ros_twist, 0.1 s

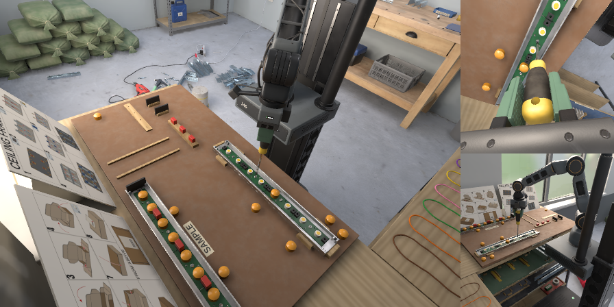R 395 246 217, 0 0 -100, -79 -62 0, 31. Base. Camera 850 581 680, -50 -50 -71, -77 64 9

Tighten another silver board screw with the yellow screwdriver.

twist: {linear: {x: 0.004, y: 0.002, z: -0.007}, angular: {x: 0.00, y: 0.00, z: 2.26}}
gripper: {position: 0.021}
cmd_vel: {linear: {x: 0.000, y: 0.000}, angular: {z: 0.00}}
